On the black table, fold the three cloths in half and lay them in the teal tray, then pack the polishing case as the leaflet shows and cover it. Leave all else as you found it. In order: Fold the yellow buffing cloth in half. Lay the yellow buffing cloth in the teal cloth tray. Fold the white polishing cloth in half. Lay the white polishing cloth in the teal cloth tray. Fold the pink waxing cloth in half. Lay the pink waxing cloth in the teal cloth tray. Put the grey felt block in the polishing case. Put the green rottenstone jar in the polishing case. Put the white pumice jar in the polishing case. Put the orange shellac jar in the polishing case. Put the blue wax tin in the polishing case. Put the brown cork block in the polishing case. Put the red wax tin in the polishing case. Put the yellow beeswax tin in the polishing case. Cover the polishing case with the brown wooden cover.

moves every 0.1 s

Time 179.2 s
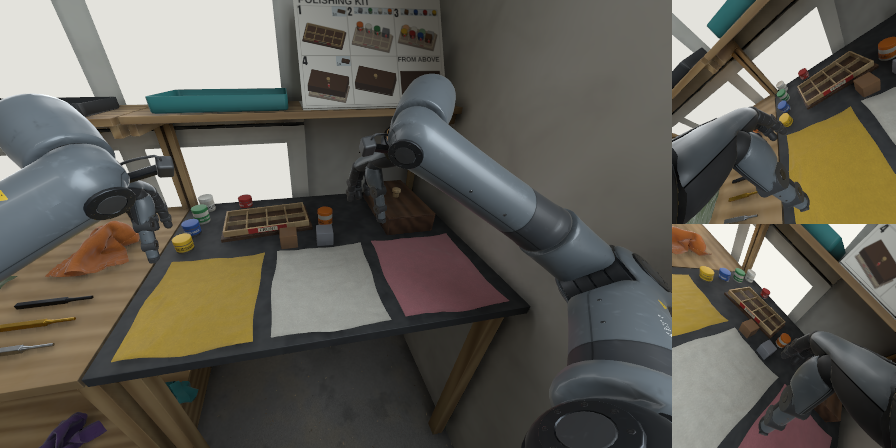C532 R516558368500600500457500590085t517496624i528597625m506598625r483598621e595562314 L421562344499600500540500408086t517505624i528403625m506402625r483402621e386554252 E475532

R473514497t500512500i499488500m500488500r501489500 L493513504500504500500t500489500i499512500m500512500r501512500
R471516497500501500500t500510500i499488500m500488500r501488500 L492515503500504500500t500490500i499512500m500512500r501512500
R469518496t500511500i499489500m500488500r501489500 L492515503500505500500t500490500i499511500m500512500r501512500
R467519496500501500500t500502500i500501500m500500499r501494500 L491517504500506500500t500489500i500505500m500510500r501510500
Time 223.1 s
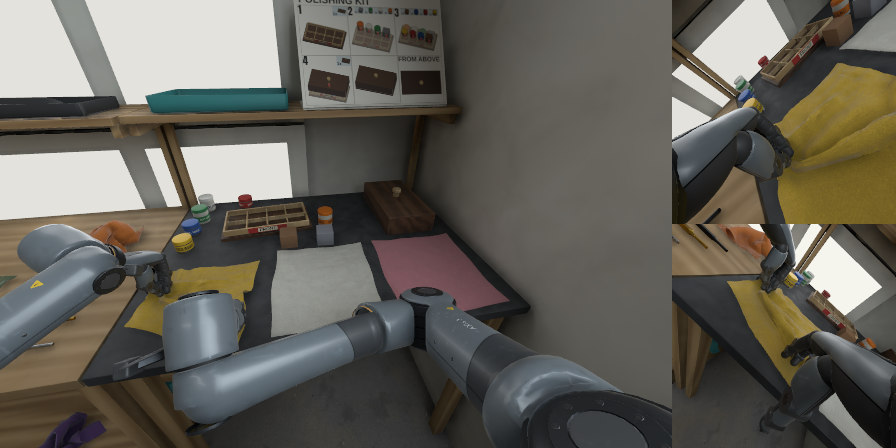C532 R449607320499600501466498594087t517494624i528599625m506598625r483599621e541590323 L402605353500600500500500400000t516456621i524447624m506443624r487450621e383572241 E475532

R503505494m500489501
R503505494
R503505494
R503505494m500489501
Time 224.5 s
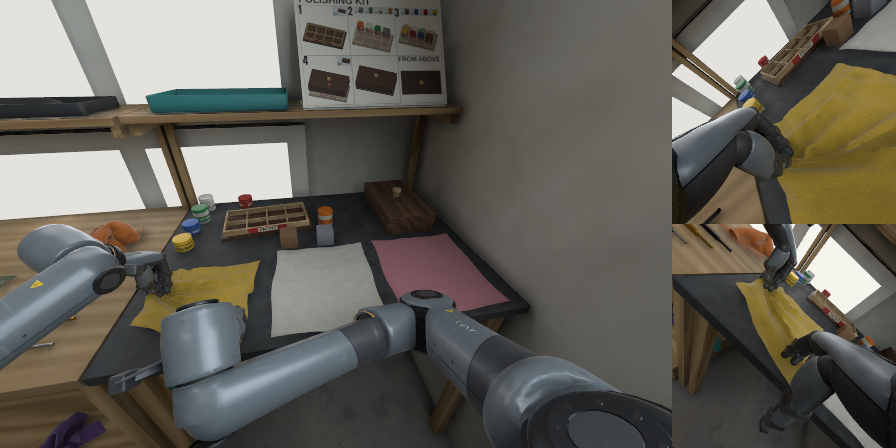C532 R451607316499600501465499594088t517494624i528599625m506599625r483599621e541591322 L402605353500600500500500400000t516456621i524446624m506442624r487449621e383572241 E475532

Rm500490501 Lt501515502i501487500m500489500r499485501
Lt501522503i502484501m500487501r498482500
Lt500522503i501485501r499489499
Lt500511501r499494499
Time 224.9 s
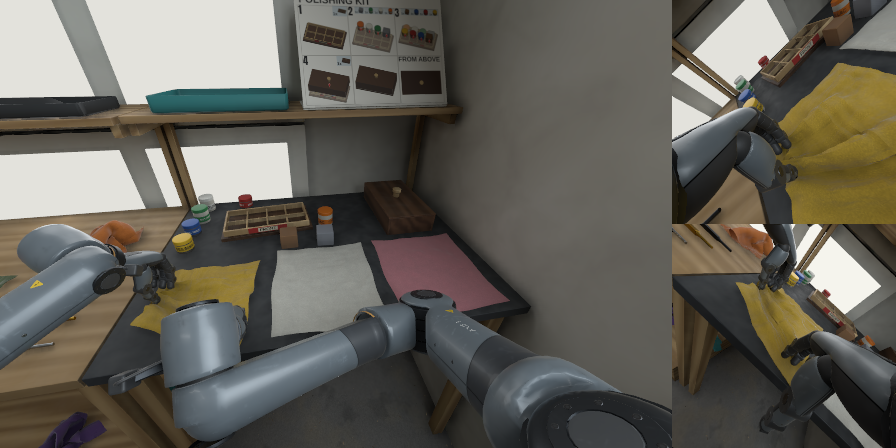C532 R451607316499600501465499594088t517494624i528599625m506599625r483599621e541591322 L402605353500600500500500400029t517476624i526430625m506430625r485430621e383572241 E475532

R501505498 Lt500503500i500498500m500499500
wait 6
Rm500491501
hold
hold
R501503498499500500500t500503500i500496500m500496500r500498500 L500494500t500503500i500497500m500497500r500497500
R501500498500500500500t500505500i499495500m500499500r500496500 L500489500t500509500i501491500m500491500r499491500
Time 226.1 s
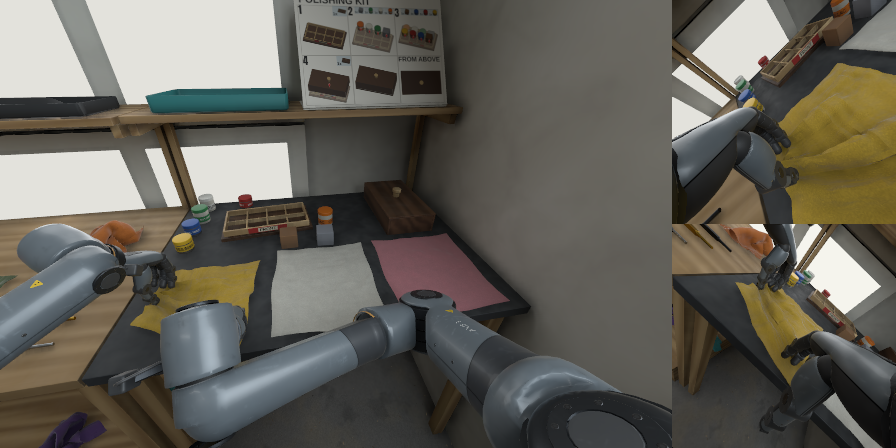C532 R451607316499600502465498594087t517495624i528598625m506599625r483598621e541591322 L402604352500600500500500400032t517478624i526429625m506429625r485428621e383572241 E475532

R501497498502500500500i500495500 L500485500t500514500i501486500m500486500r499487500
R501494499503500501500t500504500i500496500m500501500r500496500 L500486499t500517500i502484500m500484500r499485500
R500495500503500502500m500498500r500495500 L500489498t500513500i501488500m500488500r499488500
R500497500503501501500t500514501i499492501m500494500r500495500 L500495498
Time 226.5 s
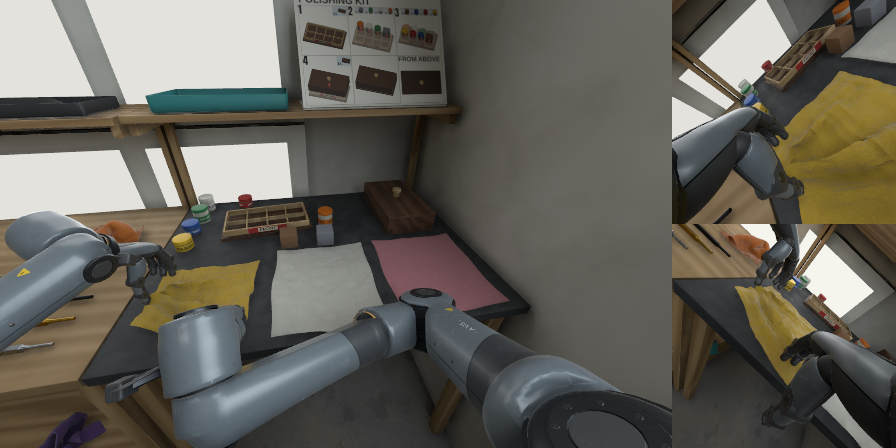C532 R451606316498600506465494594078t517501624i528592625m506598625r483593621e541590322 L402599352500600500500500400068t517495624i527411625m506411625r484411621e383570241 E475532

R501498500503501501500t500501500i500499500m500495500r500499500 L500498496
R501499500504500501500t500499500i500499500m500499500 L501500493
R501499500504500501500t500495499i500503499m500498500 L502500490
R500499500503500501500 L503500487
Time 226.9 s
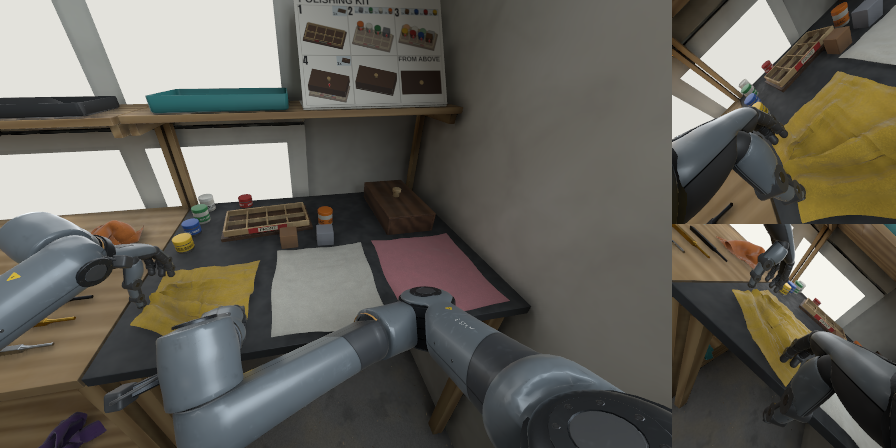C532 R451605316496599511466488593072t517503624i527590625m506594625r483591621e541590323 L403598349500600500500500400073t517498624i528409625m506409625r483409621e382570239 E475532

R500500500503500501500 L502501484
R501500500503500501500 L502501482
R501499500503500501500 L503500481
R500499500502500501500 L504501480
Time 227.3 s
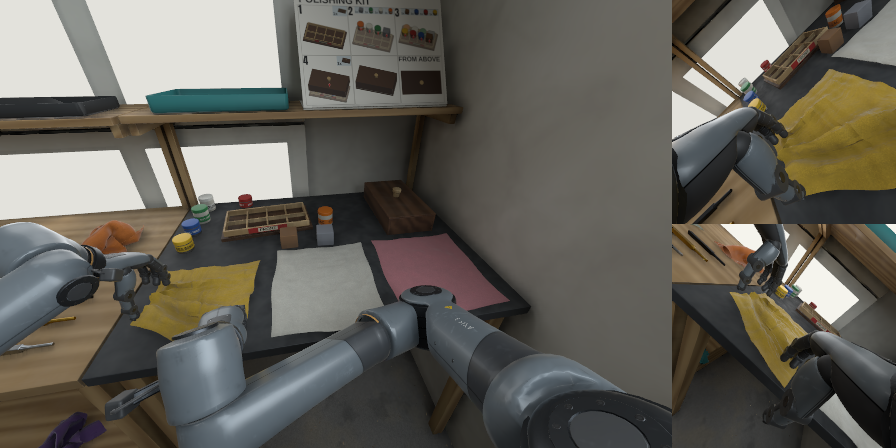C532 R452605316495599516466484593073t517502623i528591624m506592625r483592621e542589323 L404599342500600500500500400073t517498624i528409625m506409625r483409621e379570232 E475532

R500500500 L504501480
R500500500501500501500 L504501480
L504502481
R501500500501500500500 L503501484
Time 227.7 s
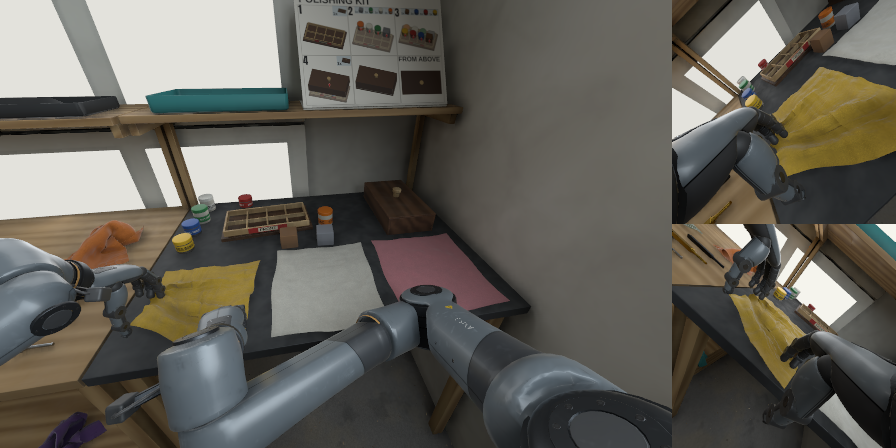C532 R452605316494598517467482592073t517502623i528591624m506592625r483592621e542589323 L405599333500600500500500400073t517498624i528409625m506409625r483409621e377569224 E475532

L501500491
hold
L500500500
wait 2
L500500500
Re501496501 L500501500e500496499
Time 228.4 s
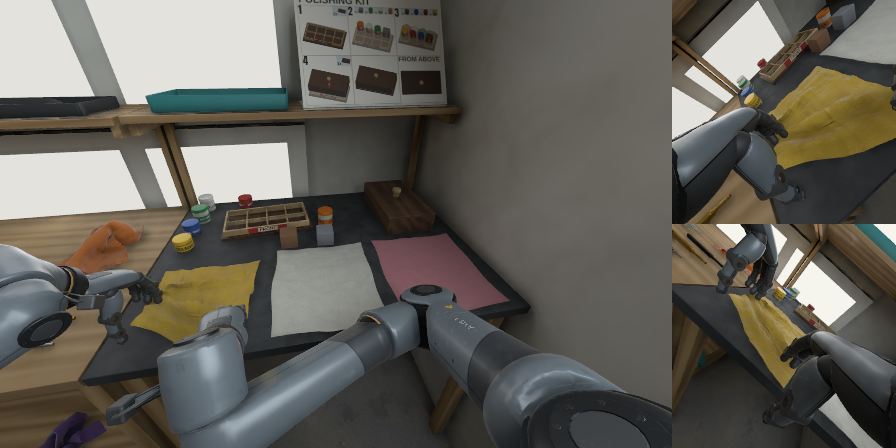C532 R452605316494598518467481592073t517502623i528591624m506592625r483592621e542589323 L406599331500600500500500400073t517498624i528409625m506409625r483409621e377569222 E475532

R500501500 Le500495499
hold
Re503495499 Le500495499
Re504493498 Le501493498
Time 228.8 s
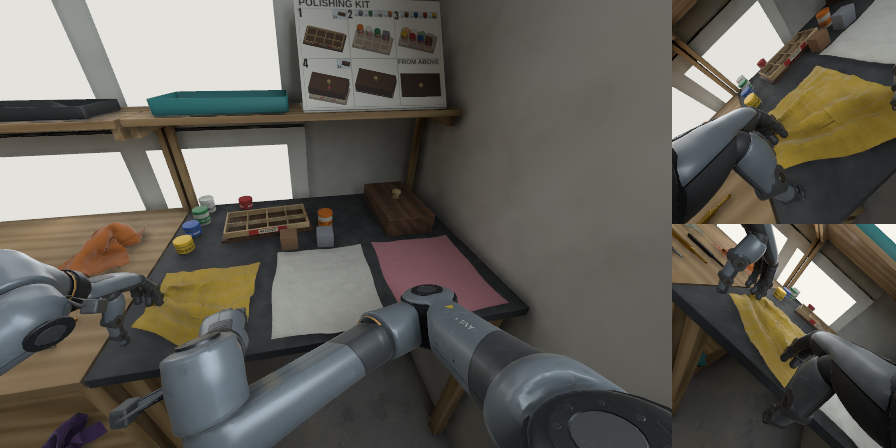C532 R452607316494598518466481592073t517502623i528591624m506592625r483592621e543589323 L406602331500600500500500400073t517498624i528409625m506409625r483409621e377569222 E475532

R500500500e504491498 Le501492498
Re504491498 Le501493498
Re504490498 L500501500e501492498
Re505488498 Le501491498
